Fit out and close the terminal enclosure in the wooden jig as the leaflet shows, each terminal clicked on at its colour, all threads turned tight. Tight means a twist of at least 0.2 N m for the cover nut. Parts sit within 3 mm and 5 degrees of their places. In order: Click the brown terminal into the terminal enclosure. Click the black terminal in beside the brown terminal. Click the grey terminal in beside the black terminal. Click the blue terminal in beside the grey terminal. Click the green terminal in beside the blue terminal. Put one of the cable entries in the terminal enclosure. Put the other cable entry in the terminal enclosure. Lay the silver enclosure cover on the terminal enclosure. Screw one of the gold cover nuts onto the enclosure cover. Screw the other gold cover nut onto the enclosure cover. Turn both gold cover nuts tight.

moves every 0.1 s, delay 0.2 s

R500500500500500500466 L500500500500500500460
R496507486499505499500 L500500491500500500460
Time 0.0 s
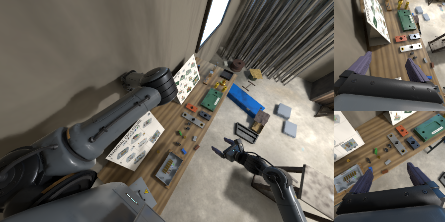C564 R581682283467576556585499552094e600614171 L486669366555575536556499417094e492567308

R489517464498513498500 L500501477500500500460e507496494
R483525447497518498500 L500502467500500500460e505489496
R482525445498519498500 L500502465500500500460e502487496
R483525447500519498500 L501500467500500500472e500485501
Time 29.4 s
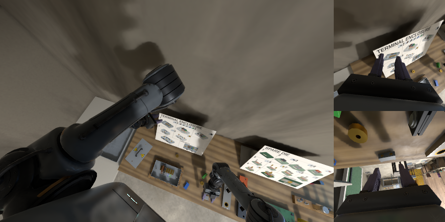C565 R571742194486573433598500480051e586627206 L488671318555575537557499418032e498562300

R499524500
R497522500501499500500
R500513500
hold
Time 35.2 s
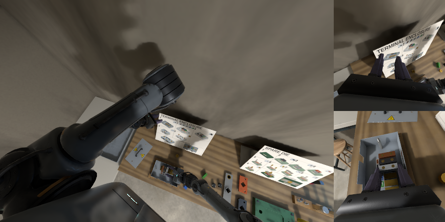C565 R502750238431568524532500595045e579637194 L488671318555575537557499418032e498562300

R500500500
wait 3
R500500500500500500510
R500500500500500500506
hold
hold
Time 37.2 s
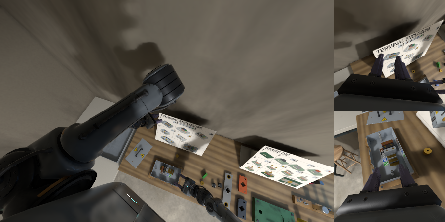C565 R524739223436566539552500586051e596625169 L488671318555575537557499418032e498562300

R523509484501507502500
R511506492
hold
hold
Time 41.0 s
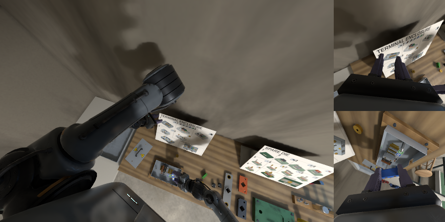C565 R512729232441576526508538408045e588631163 L488671318555575537557499418032e498562300

R489508508481521506500e486511509
R494517505488513504500
R497523503493507502500
R499528501
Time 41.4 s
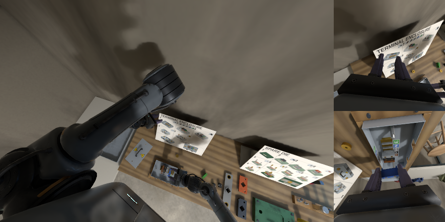C565 R507732236441578521470503405045e581637168 L488671318555575537557499418032e498562300

R499529500499501500500
R500520500
R501508500
hold
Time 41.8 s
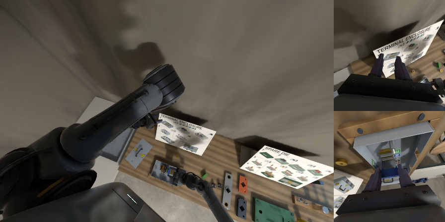C565 R506743237441578520467499405045e575641172 L488671318555575537557499418032e498562300

hold
R499505500
R499511500501500501500
R499512500
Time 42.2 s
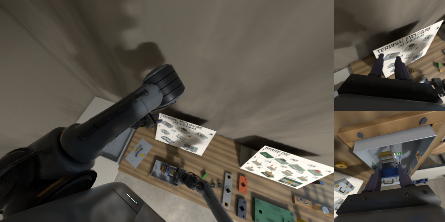C565 R507744237441578520467500405045e575641172 L488671318555575537557499418032e498562300

R500509500
R500507501
R501506500
R502507500
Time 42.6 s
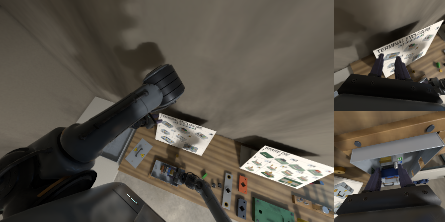C565 R506748237439577521468500405045e573642174 L488671318555575537557499418032e498562300

R502508500
R502510500
R501511500
R501512500
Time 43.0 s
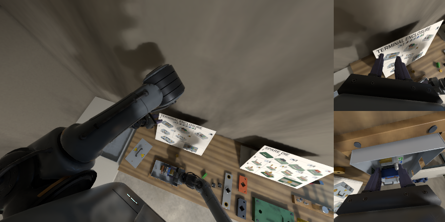C565 R506748237438575521468500405045e572642175 L488672318555575537557499418032e498562300

hold
R500507500
R500503500
hold
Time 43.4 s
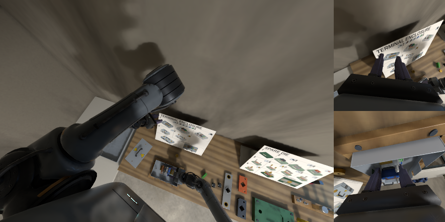C565 R506749237438576521468500405045e572643175 L488672318555575537557499418032e498562300

hold
R500497500
R500490500
R499486500
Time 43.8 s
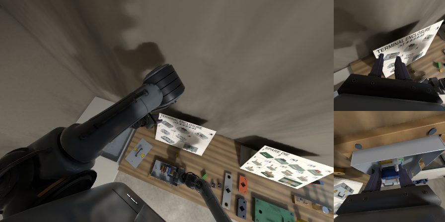C565 R507748237440577521468500405045e573642174 L488671318555575537557499418032e498562300

R500487500
R500492500
hold
hold
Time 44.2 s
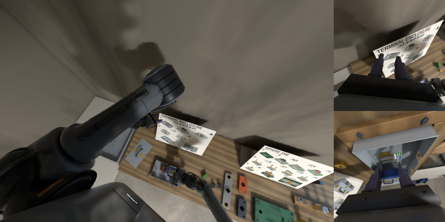C565 R507743237440578521467500405045e575641171 L488671318555575537557499418032e498562300

hold
hold
R500500500499500496500
R500501500497500493500
R500502500497500492500
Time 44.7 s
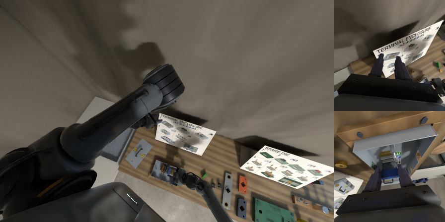C565 R507743237441578521467500405045e575641171 L488671318555575537557499418032e498562300

R501503500497500492500
R501506500
R500510500
R501510500
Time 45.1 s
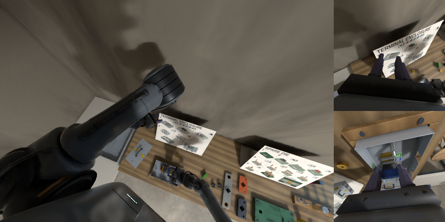C565 R507745237450585517467500405045e574642173 L488671318555575537557499418032e498562300

R500507500
R500505500
R500504500
R500504500
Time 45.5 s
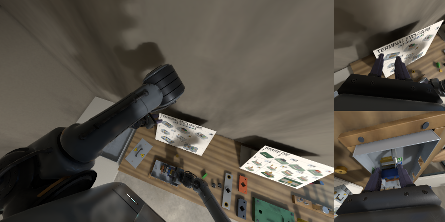C565 R507748237450585517467500405045e572642174 L488671318555575537557499418032e498562300

R500504500
R500503500
R500502500
R500502500
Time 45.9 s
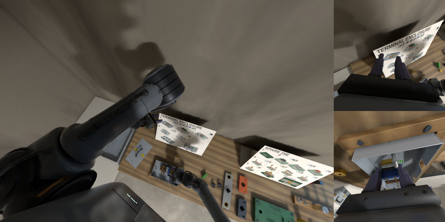C565 R507750237450585517467500405045e572643175 L488671318555575537557499418032e498562300

R500503500
R500503500500500499500
hold
hold
R500504500
R500505500
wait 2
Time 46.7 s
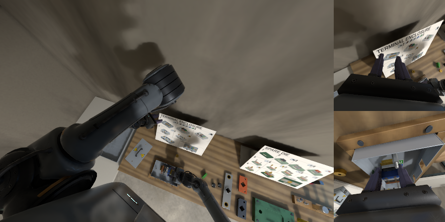C565 R507750237450585517468500405045e572643175 L488672318555575537557499418032e498562300

hold
hold
R499500500500500500500
hold
hold
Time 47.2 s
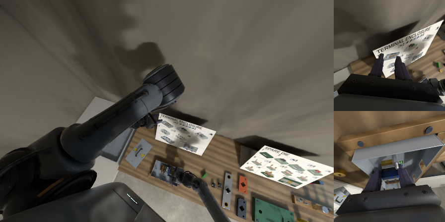C565 R507750237450585517468500405045e572643175 L488672318555575537557499418032e498562300

hold
R500500500500500500500
hold
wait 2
R500500500500500500510
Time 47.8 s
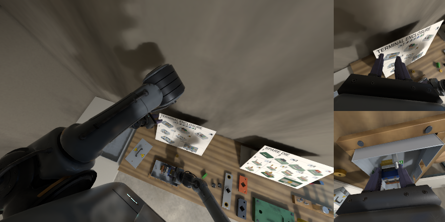C565 R507750237451585517468500405045e572643175 L488671318555575537557499418032e498562300

R500500500500500500506
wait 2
R501496502
R501479500
R507466500498502498500
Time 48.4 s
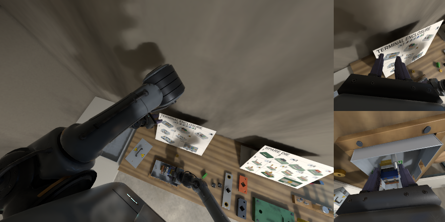C565 R507750237451585517468500405051e572643175 L488671318555575537557499418032e498562300

R527474498492506493500
R546487496487509488500
R559496495485512484500
R566500494484514482500
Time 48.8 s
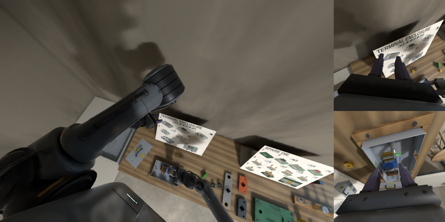C565 R515739236458590513462495408051e579638171 L488671318555575537557499418032e498562300

R568502492484515480500
R569502493485515479500
R568501494487515479500
R567502494488515479500
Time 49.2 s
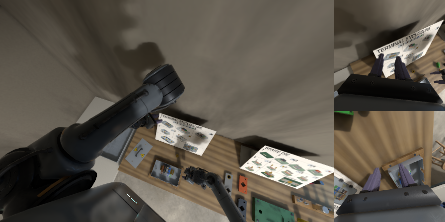C565 R543739234485599497441489420051e584636175 L488671318555575537557499418032e498562300

R557506494490513481500
R543510495493510485500
R523507497496505491500
hold
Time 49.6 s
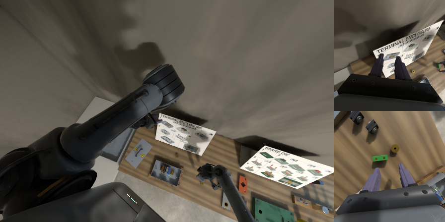C565 R569741231512598482424497435051e584636181 L488671318555575537557499418032e498562300

hold
hold
hold
R500513500500500500509
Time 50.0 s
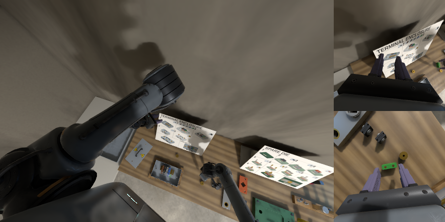C565 R573742231516597480422500437051e583636182 L488671318555575537557499418032e498562300

R501525500
R500523500
R501513501501499500500
R501505501
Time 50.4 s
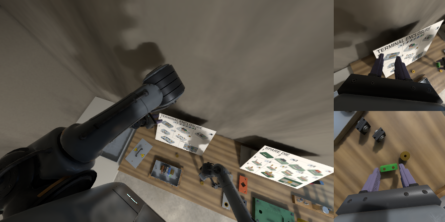C565 R573749231516597479422500437060e581637185 L488671318555575537557499418032e498562300

hold
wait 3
R500501500500500500460
R500501500500500500460
R500500500500500500460
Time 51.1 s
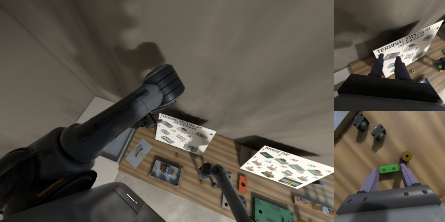C565 R573751231516597480423500436060e581637185 L488671318555575537557499418032e498562300

R500499500500500500460
R500500500500500500460
R500500500500500500490
R499489500500499501490
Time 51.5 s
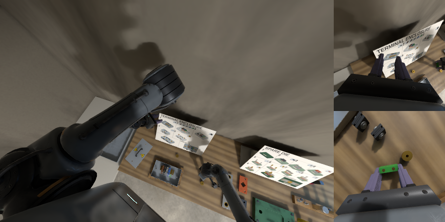C565 R573751231516597480423500436045e581637185 L488671318555575537557499418032e498562300

R497470500499496502490e512493493
R491467500498484505500
R481480502498467509500
R472493502497456513500
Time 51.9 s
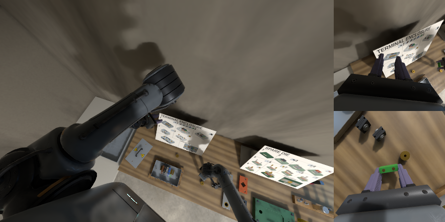C565 R572745231515597481425499434045e583636183 L488671318555575537557499418032e498562300

R470497503498451514500
R470498503499449513500
R469499502500448513500
R469499503502449512500
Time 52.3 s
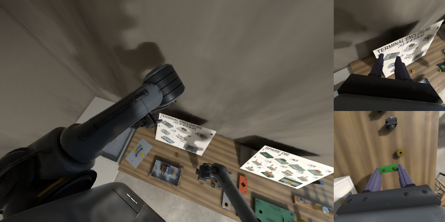C565 R560739232508599486487487402045e588632186 L488671318555575537557499418032e498562300

R470499503503449511500
R470499502504448511500
R469498503505448510500
R470498502506448509500
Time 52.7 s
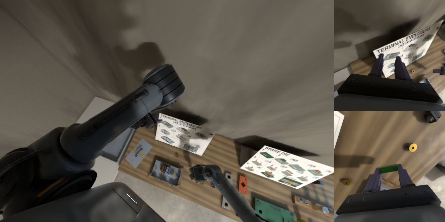C565 R547739233500600492562493422045e590629191 L488671318555575537557499418032e498562300

R469499502508448508500
R469499503509448507500e501492521
R470498503510448506500
R470498503511449506500
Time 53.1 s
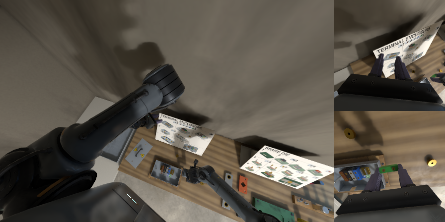C565 R533738234491600498599509490045e591626199 L488671318555575537557499418032e498562300

R470498502511449505500
R470498502513449504500
R470499503514450503500e492495522
R477506502512459502500e490503511
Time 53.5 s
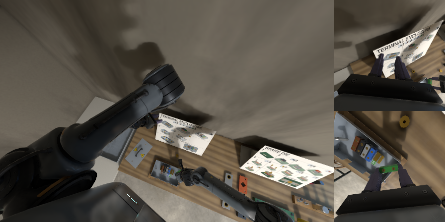C565 R520737235482598504576511564045e589623209 L488671318555575537557499418032e498562300

R485516502508475501500
R493518500504489501500
R498509500
R501502501500499500500
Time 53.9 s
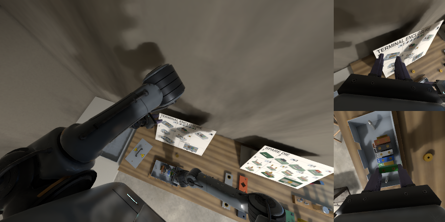C565 R512741236477597508536501593045e585624213 L488671318555575537557499418032e498562300

R501500500
hold
R500503499
R500509499
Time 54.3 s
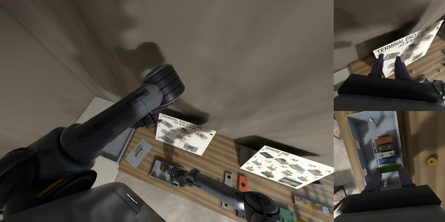C565 R511743236476597508532500595045e583625213 L488671318555575537557499418032e498562300

R499512500
R499510499
R500508500
R500506500
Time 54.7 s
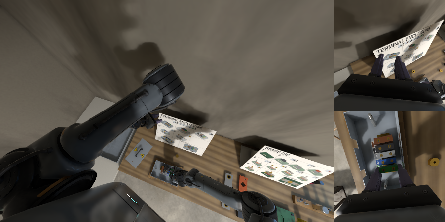C565 R511747235476597508532500595045e581627213 L488671318555575537557499418032e498562300

R500505500
R500504500
R500503500
R500504500
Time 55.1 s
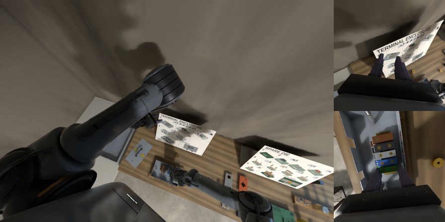C565 R511749235476597508532500595045e580628213 L488671318555575537557499418032e498562300

R500505500
R500506500500500499500
R500505500
R499500500
R499499500
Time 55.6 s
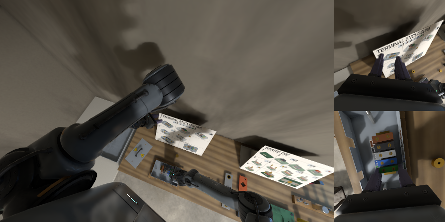C565 R511750235476597508532500595045e580628213 L488671318555575537557499418032e498562300

hold
R500498500
hold
hold
hold
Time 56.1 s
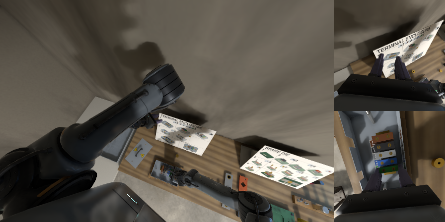C565 R511749235476597508532500595045e580628213 L488671318555575537557499418032e498562300

R500500500
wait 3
R500499500500500500510
R500499500500500500506
hold
hold
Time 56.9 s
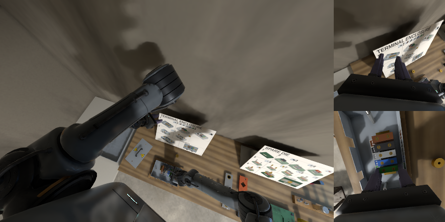C565 R511750235476597508532500595045e580628213 L488671318555575537557499418032e498562300

hold
hold
R501492499
R503472499500501499500
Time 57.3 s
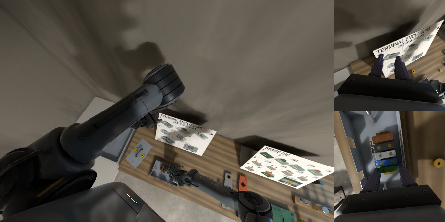C565 R511749235476597508532500595051e580628213 L488671318555575537557499418032e498562300

R513462498500507499500
R532474493501518497500
R549490486502529496500
R558499483503535497500e530494439
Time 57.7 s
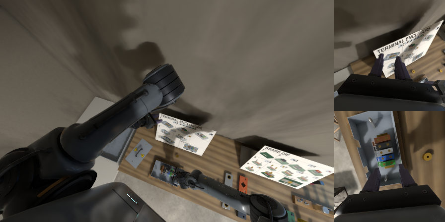C565 R518737234480597512544498590051e590622208 L488671318555575537557499418032e498562300

R564503482504538498500e525493434
R566504481506538499500
R566503483508538500500
R566503483509538501500
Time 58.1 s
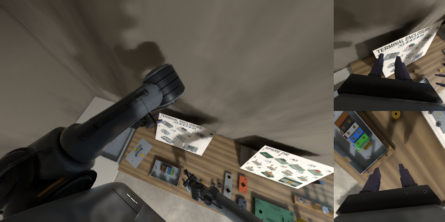C565 R544737227493596525585492552051e602618183 L488671318555575537557499418032e498562300

R565503482510537502500
R565502482512536503500
R561504484513534504500
R552509486512529505500
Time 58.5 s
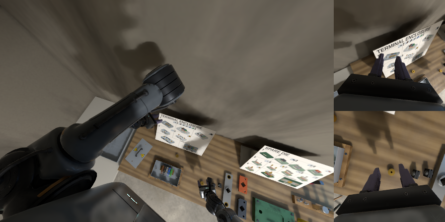C565 R573739219508592539600492497051e605613164 L488671318555575537557499418032e498562300

R538511490509520504500
R519507495505510501500
hold
R499500500500500500500
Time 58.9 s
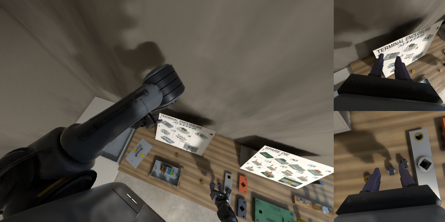C565 R590742215517587547594500466051e603613158 L488671318555575537557499418032e498562300

hold
hold
R499513500500499500484
R499524500
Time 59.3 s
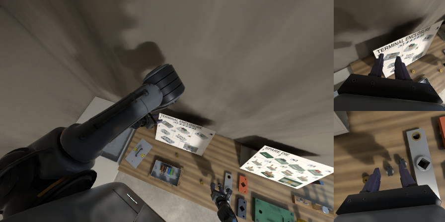C565 R590742215517587547594500466051e603613158 L488671318555575537557499418032e498562300

R498522501
R499513500
R501506500
hold
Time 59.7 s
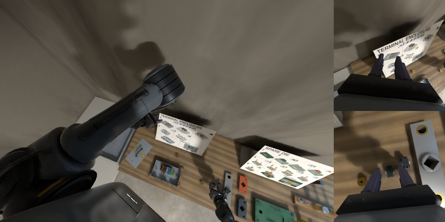C565 R590750215517587547594500466034e599620162 L488671318555575537557499418032e498562300

hold
hold
hold
hold
R500500500500500500465
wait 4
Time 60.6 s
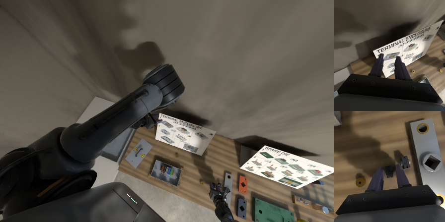C565 R590751215517587547594500466035e599620162 L488671318555575537557499418032e498562300

hold
hold
hold
R495492500499498500500e506494501
R486477501498494499500
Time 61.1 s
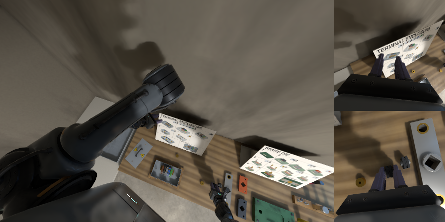C565 R590751215517587547594500466023e599620162 L488671318555575537557499418032e498562300

R471474503496488499500
R451484505493480500500
R438494507493474500500
R435496508494472500500
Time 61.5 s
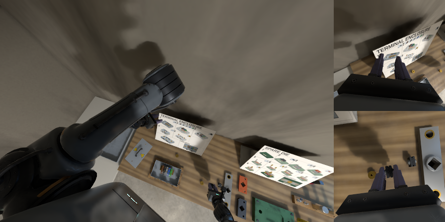C565 R577742216509590544599497484023e603615162 L488671318555575537557499418032e498562300

R435495506494472501500e498508524
R435494506495472501500e496509528
R436494507497472501500
R436495506498472502500e489515521
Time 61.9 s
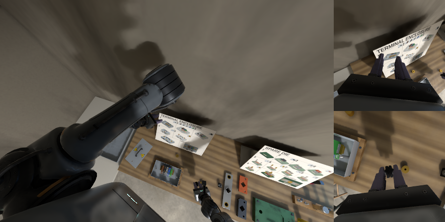C565 R552740218494593537598498522023e602617169 L488671318555575537557499418032e498562300

R435495506499471504500e486516520
R436494506500472504500
R436493507502472504500
R436494506503472505500
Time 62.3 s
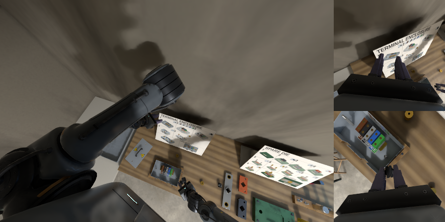C565 R520738221474593527576502565023e596625182 L488671318555575537557499418032e498562300

R437494506504473505500
R438495506505474506500
R450502505504479505500
R471514502503488503500
